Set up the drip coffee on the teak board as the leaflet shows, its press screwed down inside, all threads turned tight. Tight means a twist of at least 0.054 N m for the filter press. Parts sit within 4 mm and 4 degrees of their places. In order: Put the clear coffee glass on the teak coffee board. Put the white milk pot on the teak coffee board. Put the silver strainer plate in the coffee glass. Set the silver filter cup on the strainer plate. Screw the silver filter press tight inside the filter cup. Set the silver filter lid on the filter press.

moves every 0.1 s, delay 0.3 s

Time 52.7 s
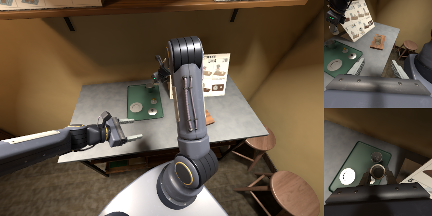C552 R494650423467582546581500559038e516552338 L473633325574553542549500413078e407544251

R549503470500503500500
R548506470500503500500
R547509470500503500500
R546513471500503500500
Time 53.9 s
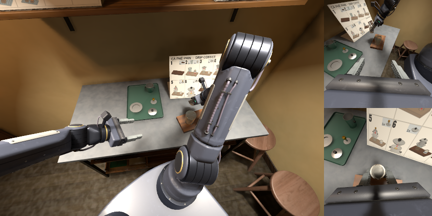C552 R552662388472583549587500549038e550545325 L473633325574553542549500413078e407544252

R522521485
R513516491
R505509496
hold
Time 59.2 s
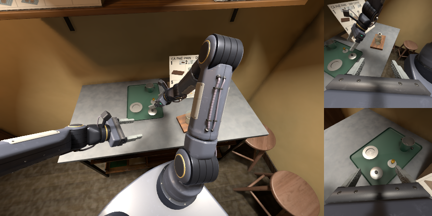C552 R487663390440573533550501587101e540550335 L473632325574553542549500413078e407544251

R458519508502494502500
R467518507501496501500
R479515505
R489510503
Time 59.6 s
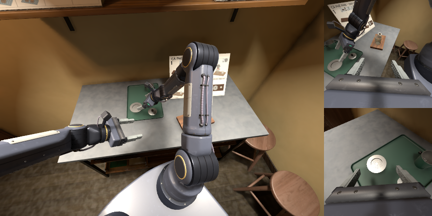C552 R466671394435571527539501592106e531561346 L473632325574553542549500413078e407544251

R496504500
R499500499
hold
hold
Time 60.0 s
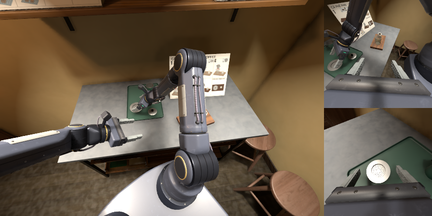C552 R458677396434570526537500593106e525569352 L473632325574553542549500413078e407544251

hold
R497506500501499500500
R494513501
R492518501 L500500499
R492518502
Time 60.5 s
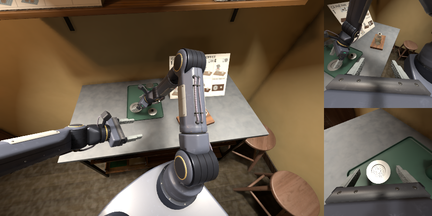C552 R458678396434570526537500593106e525569352 L473632325574553542549500413078e407544251

R494515501
R496510501
hold
hold
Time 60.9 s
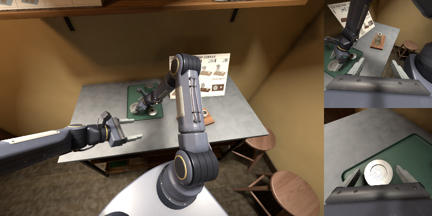C552 R454685397434570526536500593106e523575355 L473633325574553542549500413078e407544251

R500499499
R500499499500500500480
hold
hold
hold
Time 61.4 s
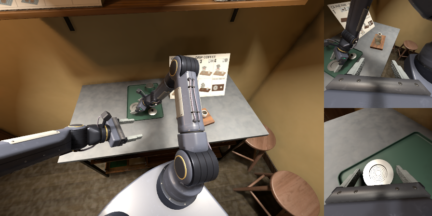C552 R454687398434570526536500593106e522578357 L473633325574553542549500413078e407544251

hold
hold
hold
hold
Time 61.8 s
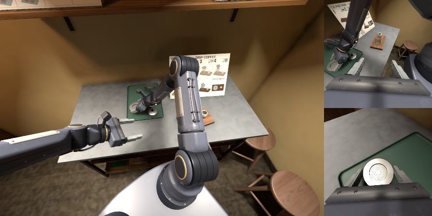C552 R454687398434570526536500593089e522578357 L473633325574553542549500413078e407544251

R501488498
R505477496
R520471492500501501500
R537473486500503500500
R549477484500504500500
R551481482500505500500
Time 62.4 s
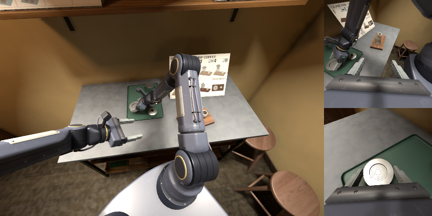C552 R454683397434570526536500593089e523574355 L473633325574553542549500413078e407544251

R552484481500506500500
R553485481500506500500
R553486481500506500500
R553487481500506500500
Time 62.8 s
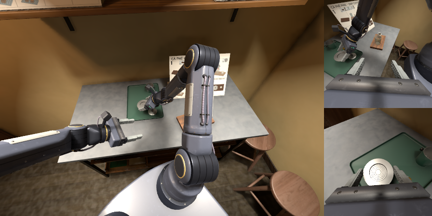C552 R472673391435570530541500591089e535562347 L473633325574553542549500413078e407544251

R554487481500506500500
R553487482500506500500
R553487482500506500500
R553488482500506500500
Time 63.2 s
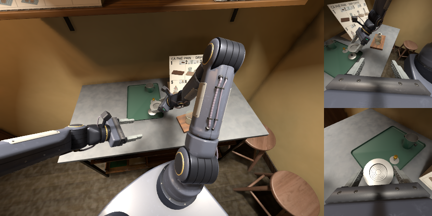C552 R495667383438570536550499587089e545553337 L473633325574553542549500413078e407544251

R554489481500506500500
R553490481500506500500
R550493483500505500500
R544498485499503500500
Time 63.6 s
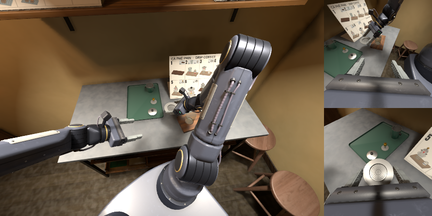C552 R518662376442570542557499582089e552547326 L473633325574553542549500413078e407545252

R533504488500502500500
R519508492500501500500
R509506496
hold
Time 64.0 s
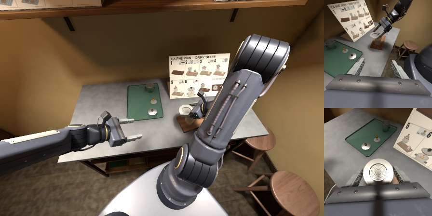C552 R536659369444570545563499578089e556545320 L473633325574553542549500413078e407545252

hold
hold
hold
R500502499
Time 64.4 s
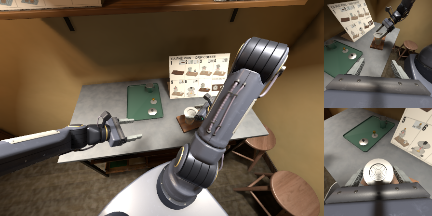C552 R544662367445570546564500577089e558547322 L473633325574553542549500413078e407545252

R500505498
R500507498
R500507498
R500505499
R500504499
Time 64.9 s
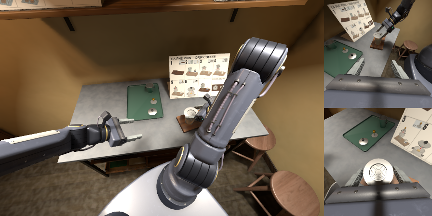C552 R544663367445570546564500577089e559547323 L473633325574553542549500413078e407545252

R500504499
R500503499
hold
hold
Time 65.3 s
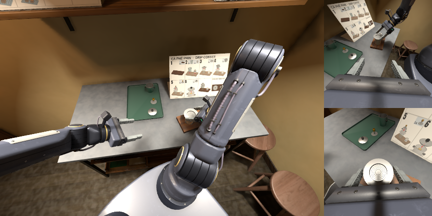C552 R544665367445570546564500577089e560550325 L473633325574553542549500413078e407545252

R499500499500500500518
R499499499
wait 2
R500499498
hold
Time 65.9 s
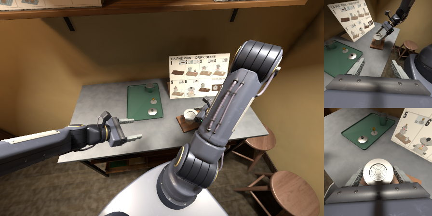C552 R544667367445570546564500577089e560550326 L473633325574553542549500413078e407545252

hold
hold
hold
hold
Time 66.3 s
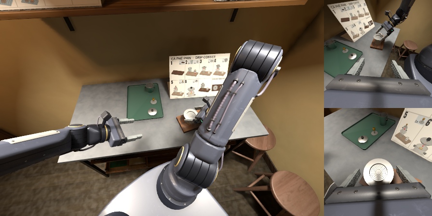C552 R544667367445570546564500577107e560550326 L473633325574553542549500413078e407545252

R500498499
R503490496
R505481495
R497475504
R485475518
R474483530500499500500
R467493536500499500495
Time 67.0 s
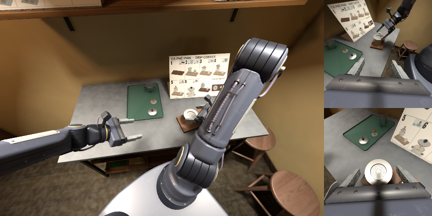C552 R545662366445570546564500577107e559548323 L473633325574553542549500413078e406545252

R464499539500498499500
R463502540500498499490
R464503538
R463504539500499500491
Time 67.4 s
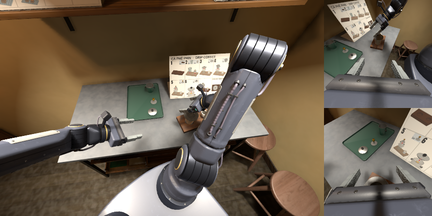C552 R536656377445570545563500578107e554544321 L473633325574553542549500413078e407545252

R463504539500499499500
R464505538500498499496
R463505538
R463505539500498500495
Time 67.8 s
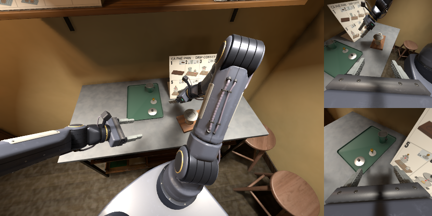C552 R519658396444571543561500579092e550549330 L473633325574553542549500413078e407544252

R465505538500499499500
R465506538500499499497
R463507538500499499500
R465509537
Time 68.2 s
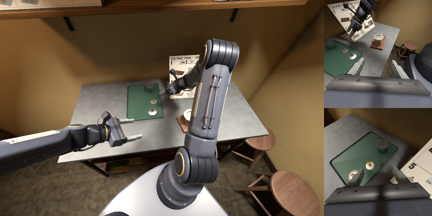C552 R504661413443572540558500581083e542556340 L473633325574553542549500413078e407544251

R467510534500499500500
R472512528
R481512520
R487510512
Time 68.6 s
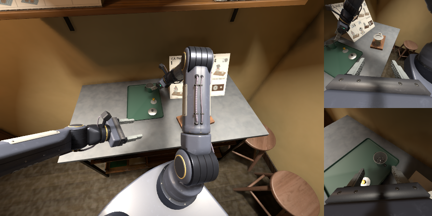C552 R489665430444573539557500582080e530565350 L473633325574553542549500413078e407544251

R495505505
R499502501
hold
hold
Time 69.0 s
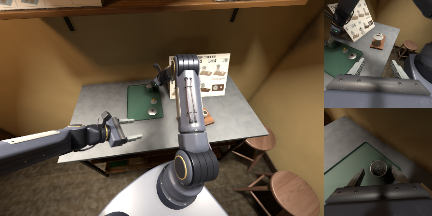C552 R481669437443573538557501582080e522575355 L473633325574553542549500413078e407544251

hold
R497508501500500499500
R494518504
R491525505
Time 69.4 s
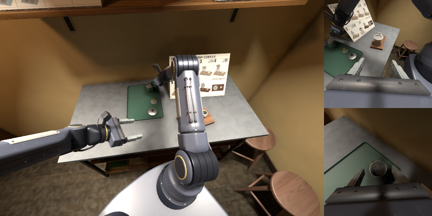C552 R481670438443573539557500582080e522576356 L473633325574553542549500413078e407544251

R491526506501500500500
R491522504
R494515502
R498506501
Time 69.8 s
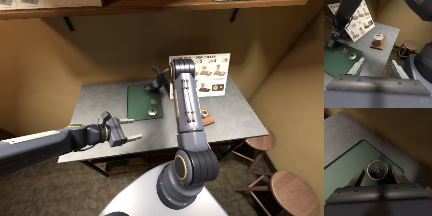C552 R478678440444573539557500582080e520582358 L473633325574553542549500413078e407544251

hold
hold
R500498498500500500471
hold
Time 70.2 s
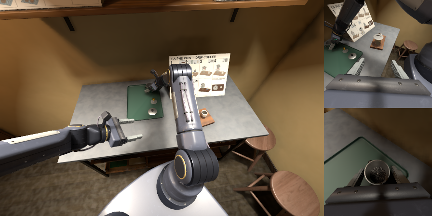C552 R476684441444573539557500582080e519589360 L473633325574553542549500413078e407544251

hold
hold
hold
hold
hold
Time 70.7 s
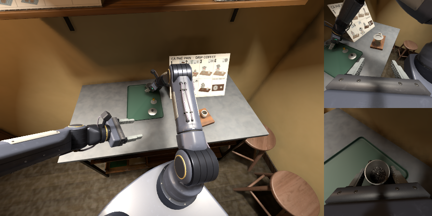C552 R476684441444573539557500582073e519588360 L473633325574553542549500413078e407544251

hold
R500488499
R500477498
R502465489500499500500
R505461478500498500500e503461484
